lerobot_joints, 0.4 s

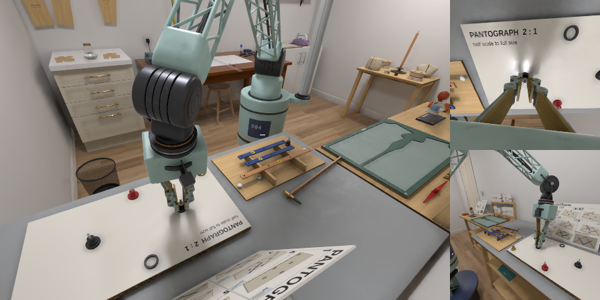R joints 6 49 83 -9 58 -35, 867 -141 54, -17 -12 -98, 56 -83 0, 14. Torso joints 37. Base. Camera 1213 64 512, -79 -19 -58, -26 97 3
{"j1.pos": 6.5, "j2.pos": 48.6, "j3.pos": 82.6, "j4.pos": -9.2, "j5.pos": 58.4, "j6.pos": -35.0, "grip.pos": 8, "t1.pos": 36.6, "forward.pos": 0.0, "left.pos": 0.0, "turn_left.pos": 0.0}

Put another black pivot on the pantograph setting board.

{"j1.pos": 6.5, "j2.pos": 48.6, "j3.pos": 82.6, "j4.pos": -9.2, "j5.pos": 58.2, "j6.pos": -35.0, "grip.pos": 17, "t1.pos": 36.6, "forward.pos": -0.1, "left.pos": 0.0, "turn_left.pos": 0.0}
